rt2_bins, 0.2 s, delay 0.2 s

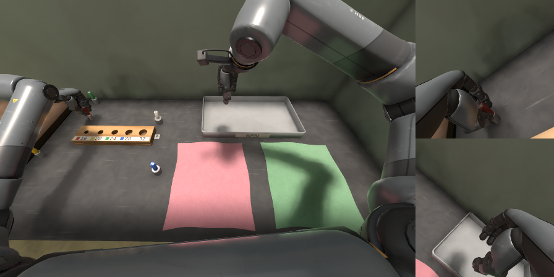R 498 -88 1012, 0 0 -100, 100 0 0, 34, tips 17 21 124, 26 72 125, 6 72 125, -15 73 121. L 632 479 865, 8 0 -100, -100 1 -8, 7, tips 16 -34 124, 24 -57 126, 6 -57 124, -13 -50 121. Base. Camera 125 -5 1283, 60 -5 -80, -8 -100 0

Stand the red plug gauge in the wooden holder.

0 128 128 128 128 128 128 165 128 128 128 128 128 128 128 128 128 128 128 128 98 122 136 128 128 128 255 128 126 127 128 130 127 128 128 128 128 128 128 128 128 128
